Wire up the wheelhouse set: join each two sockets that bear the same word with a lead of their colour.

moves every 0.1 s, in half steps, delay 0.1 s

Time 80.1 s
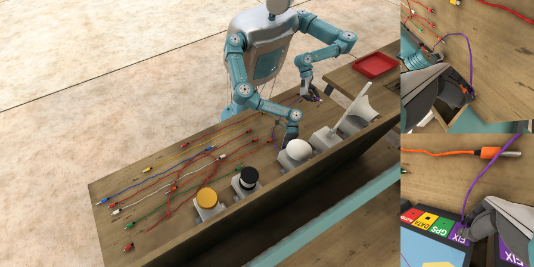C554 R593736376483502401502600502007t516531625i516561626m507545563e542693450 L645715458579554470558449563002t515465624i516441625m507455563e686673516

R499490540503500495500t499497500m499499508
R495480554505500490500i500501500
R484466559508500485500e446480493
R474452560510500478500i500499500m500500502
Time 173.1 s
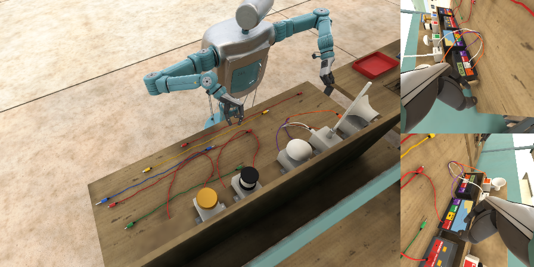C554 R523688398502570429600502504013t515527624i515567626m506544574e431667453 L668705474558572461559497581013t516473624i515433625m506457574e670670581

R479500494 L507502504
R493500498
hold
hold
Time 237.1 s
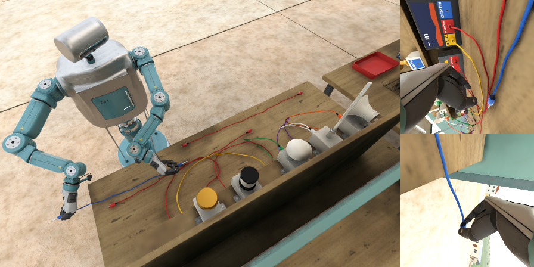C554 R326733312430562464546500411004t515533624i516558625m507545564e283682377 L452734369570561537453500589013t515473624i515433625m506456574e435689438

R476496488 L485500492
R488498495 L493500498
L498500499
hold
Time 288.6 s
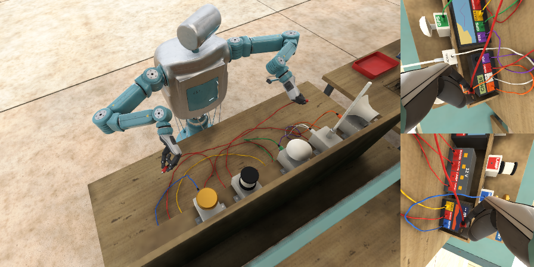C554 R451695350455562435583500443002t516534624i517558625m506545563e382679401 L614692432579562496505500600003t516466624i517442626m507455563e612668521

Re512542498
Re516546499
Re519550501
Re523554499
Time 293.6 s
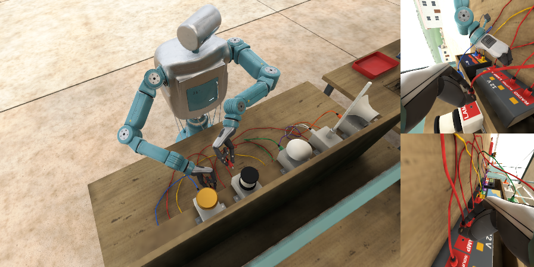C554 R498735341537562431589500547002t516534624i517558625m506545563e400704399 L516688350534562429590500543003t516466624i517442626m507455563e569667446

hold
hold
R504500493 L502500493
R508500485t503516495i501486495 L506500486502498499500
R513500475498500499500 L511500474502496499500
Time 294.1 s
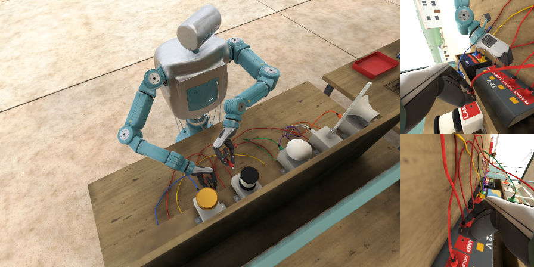C554 R499735340536562431589500547002t517534624i516558625m506545563e401704398 L517688349534562430590500544003t516466624i517442626m507455563e568667446

R518500468 L515498466
R517500466 L517498466500498500500
R516500470 L514500471501498502500e481490493
R513498475 L512500478e486488496
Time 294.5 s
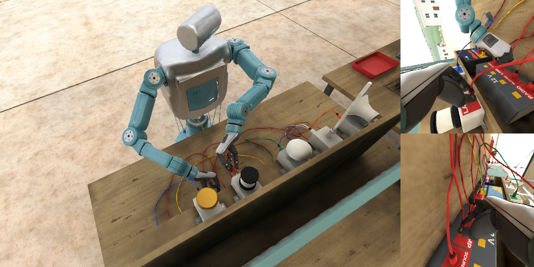C554 R503735333537561430588500547002t518535624i516559625m506545563e408705396 L520688342536563431589500546003t516466624i517442626m507455563e564666444

R509498481t500514495 L511498482500498500500e489490497
R504500486 L509500487e491490498
R503500489 L507500489e494490500
R503500491498502501500 Le498494501
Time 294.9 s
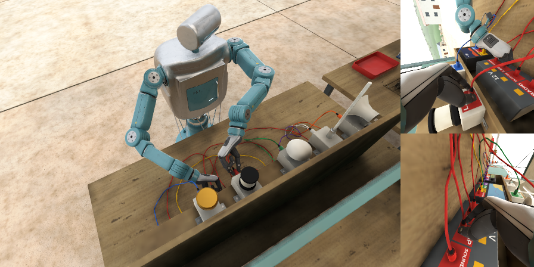C554 R504735331537561430588500547002t518535624i516559625m506545563e410705395 L521687340536563431589500546003t517466625i517442626m507455563e562663444

hold
L507504494
hold
Rt498514495
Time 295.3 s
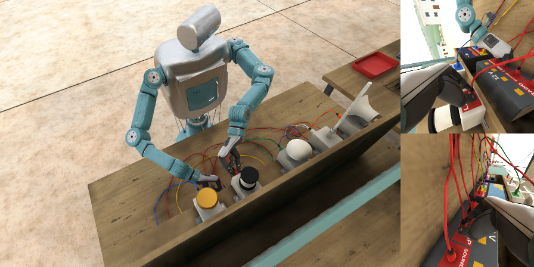C554 R504735331536561430589500546002t518535624i516559625m506545563e411705395 L521687340536563431589500546003t517466625i517442626m507455563e562663444

hold
hold
hold
hold
R497502490500492500500t498517494i503481493 L508502493500502500500t502481493i503520492
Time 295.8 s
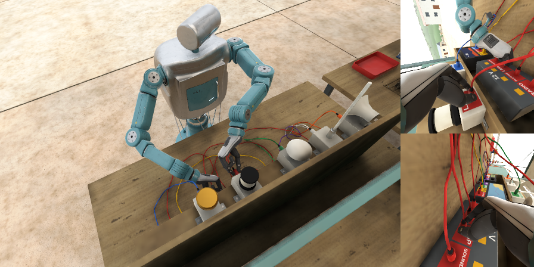C554 R504735331536561430589500546002t518535624i516559625m506545563e411705395 L521687340536563431589500546003t517466625i517442626m507455563e562663444

R494502487500484500500t499527488i505472486m500500501 L508504493500504500500t503471487i505529485
R498500486499486498500t500530486i506469484 L510504491500504500500t503468485i505532482
R503498482499492498500i506468484 L511504488500504500500t502468485i504533482e498496499
R505500482500496500500m500501499 L515504487500504500500e498492499
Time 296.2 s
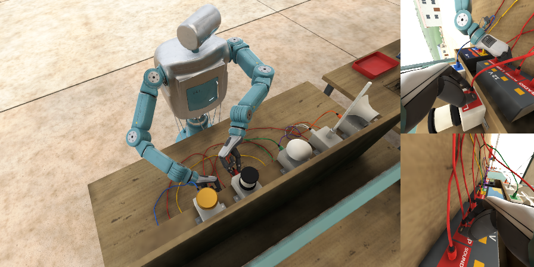C554 R504735330543561433584500554001t518536624i517559625m506545563e412705394 L522687339534563430590500544002t518466624i516443625m506455563e562663444

R504500480498496501500 L518504484499504498500e499494502
R506500477498496499500 L518504484499504498500
R507498475 L518504484500504500500
R508498477498500499500t501529486i506468483
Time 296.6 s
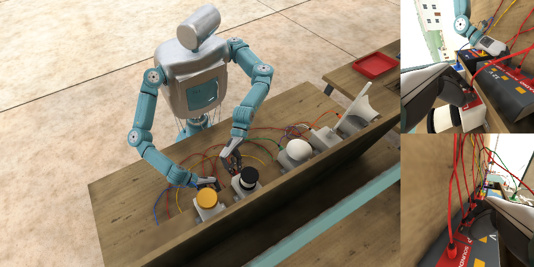C554 R504735329545562435582500557001t518536623i517559626m506545562e414705394 L522687338531563429592500540002t519465624i516443625m507455563e561662444

hold
hold
hold
R505500488500510500500t500522491i505475489 L511504488498492499500t500475490i505525489
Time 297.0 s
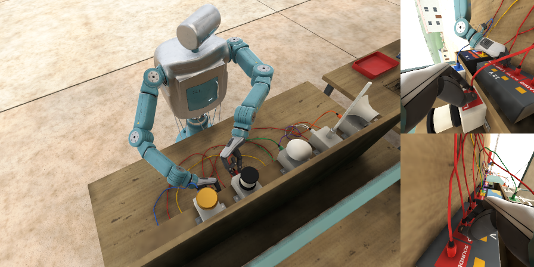C554 R504735328545561435582500558001t519537623i516559625m506545562e415705394 L522687338530563429592500539002t519465624i516443625m507455563e561663444

R505502494500518500500t500508497i502491497 L506504492498488499500t500491497i502509497e498484501
R505502496498520499500t500499500i500501500 L505504494500488500500t500501500i500499500
R506502498499516498500i500502500 L503502495500490500500t500501500i500499500
R504502499t500499500i499502500 Lt500501500i499499500
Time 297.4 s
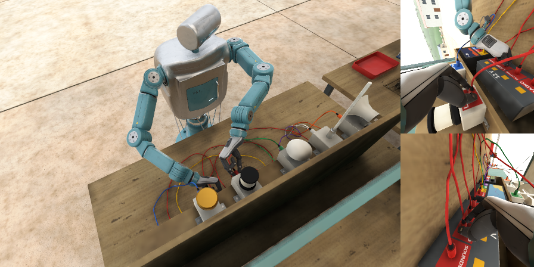C554 R504735328538561430588500547004t519534624i516561626m506545562e412705394 L523687338536563431589500546005t519467624i516440626m507455563e561660444

R501500502500504500500t500499500i499502500 L500502500t500502500i500499500
R498492509t499495500i499505500m500500502 L498494509t499505500i499495500m500500502
R497486518t498494500m500497504 L497486518t498506500i500493499m500500504
R496474537t497494500i500503500m500499504 L498472534t497504500m500500505
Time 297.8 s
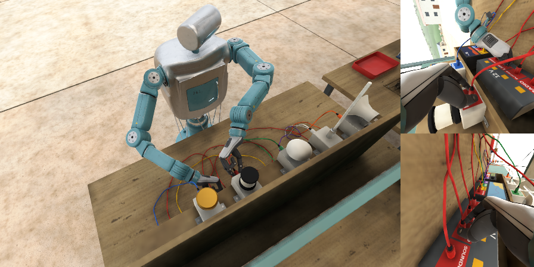C554 R504733330536561429589500546010t518530624i515565626m506545564e410704394 L522686340536563431589500546011t518472624i515436626m507455565e562659444

R501462552t497498501m500499507 L500462550t497501500i500497500m500503505
R511452564m500500505 L511458564m500502505
R521448569m500500503 L521462571m500500505
R517442570m500500502 L517474572e555472538
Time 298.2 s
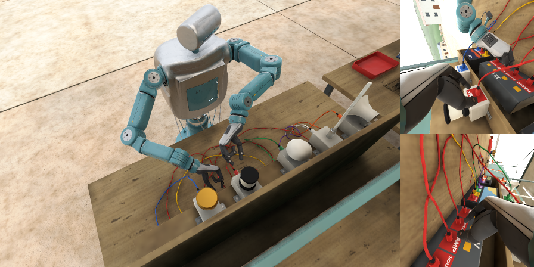C554 R506724343536561429589500546013t515527625i515566626m507543570e405702395 L524678352536562431589500546013t516473624i515433626m507457571e573653451

R504434570500502500500m500500502 L504484570502498499500i500501500m500500502e541474534
R487426569 L486496567502496499500m500500502e528482525
R478422565502502499500m500500502 L475504564e520490517
R473422562502504499500m500500502 L470512561500496500500e512492511
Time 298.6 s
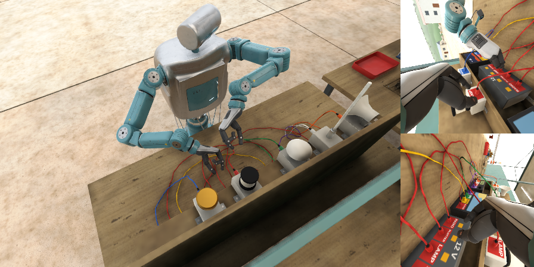C554 R504709357535561429590500544012t515527625i515566626m507543572e400698395 L522677367538563432588500548013t516473624i516433626m507457574e580649456

R468418562 L468510562500496500500
R467418564500502500500 L467512564500496500500
R468422562500504500500 L471512563502496501500
R470428553 L482512560502496501500
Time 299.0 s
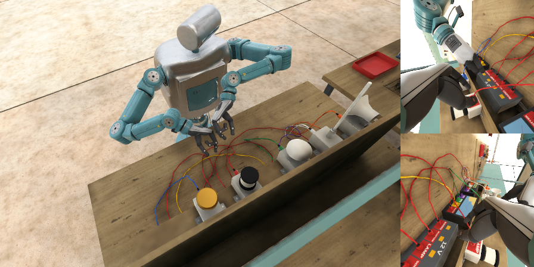C554 R497691371533560428591500542012t515527625i515566626m507543574e396690395 L516679380539563433586500550013t516473624i516433626m507457574e581648458

R469438543502504501500 L497508559500494500500
R468454524502508501500 L522506558500492500500
R466472506500510500500 L549504554502492499500
R466486491500510500500 L574502551502490499500e554498555
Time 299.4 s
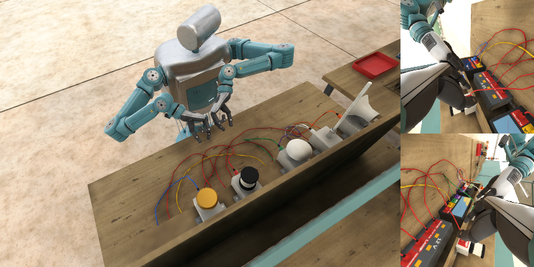C554 R490681376529561426593500537012t515527625i515566626m507543574e392684395 L520680392542563435584500555013t516473624i516433626m507457574e587648463

R464494484500510500500 L586500550500488500500e560500568
R463498480500512500500 L593500547500488500500e561504578
R465500479500512500500 L597502544502488499500
R465500479500512500500 L599502539502488499500
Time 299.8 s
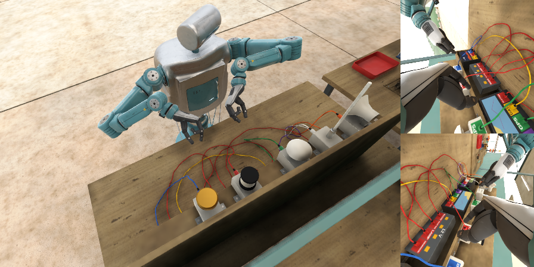C554 R482680372523561424596500529012t515527625i515566626m507543574e385681399 L539680403548563438579500561013t516473624i516433626m507457574e600649479

R463502480500512500500 L603500536502486499500
R463500482500512500500 L602500534499486498500
R461500482500512500500 L602500534499488498500
R461500482500512500500 L601500539500488500500e528520600
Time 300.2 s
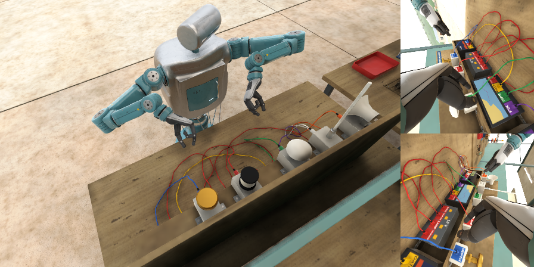C554 R474680368517561422598500521012t515527625i515566626m507543574e378678405 L561681411554562443573500568013t516473624i516433626m507457574e609654499

R461500482500512500500 L599498544502488499500e516518602
R461500482500512500500 L595500547502488499500e509520602
R461500482501514502500 L592500550500488500500
R462500484501514502500 L589500559500486500500
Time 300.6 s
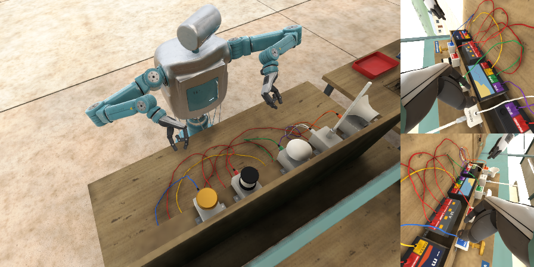C554 R465681364510561421599500512012t515527625i515566626m507543574e371673411 L582680421558563448567500574013t516473624i516433626m507457574e611659521

R462500484500512500500 L586500566500486500500
R462500484500512500500 L579500570500488500500
R464500486500510500500 L572500568502490499500
R474500489500508500500 L555500552502492499500
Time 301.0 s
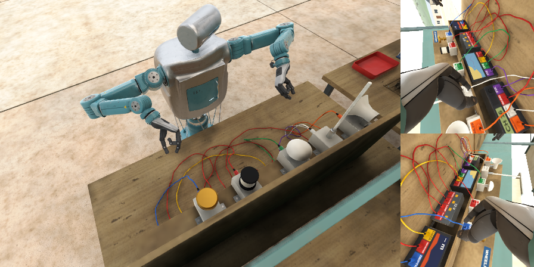C554 R457680361503561421600500503012t515527625i515566626m507543574e366666419 L599680436562563453560500580013t516473624i516433626m507457574e607666542

R483500492500506500500 L536498531500494500500
L517500514499496498500
R497502497
hold
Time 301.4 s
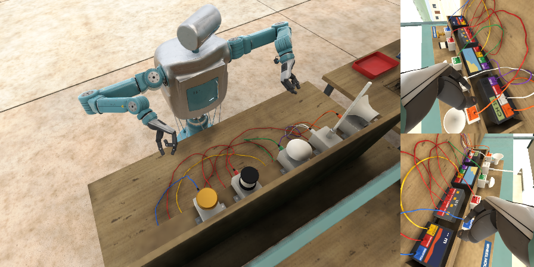C554 R455681360501561421600500501012t515527625i515566626m507543574e365665420 L604680440564562455558500581013t516473624i516434626m507457574e605668547

R500500500
hold
hold
hold
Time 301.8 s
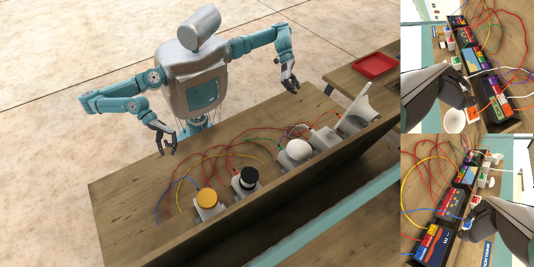C554 R455681360501561421600500501012t515527625i515566626m507543574e365665420 L604680440564562455558499582013t516473624i516434626m507457574e605668547

hold
hold
hold
hold
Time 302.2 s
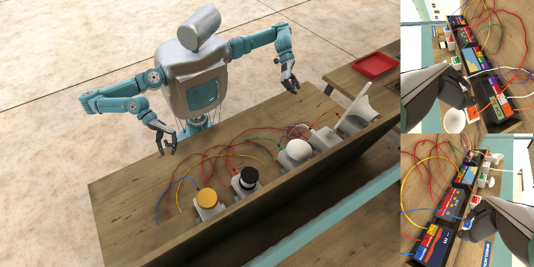C554 R455681360501561421600500501012t515527625i515566626m507543574e365665420 L604680440564562455558499582013t516473624i516434626m507457574e605668547

done
